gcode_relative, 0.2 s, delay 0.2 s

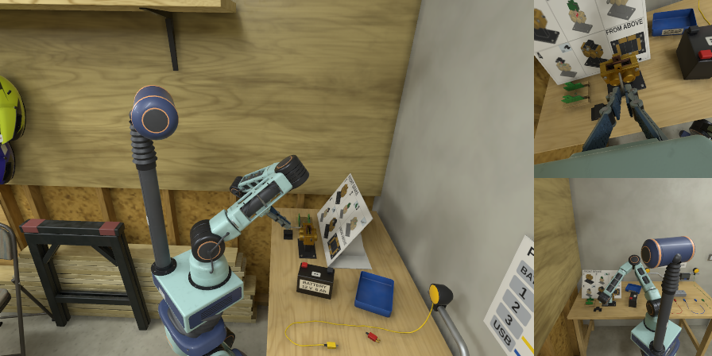R 467 71 988, 55 -51 -66, -68 -73 0, 11. Camera -343 -733 1781, 58 68 -44, 76 -64 2

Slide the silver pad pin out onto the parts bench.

G91 G1 X-8.7 Y7.7 Z-26.6 A0.0 B0.0 C0.0 S0.0
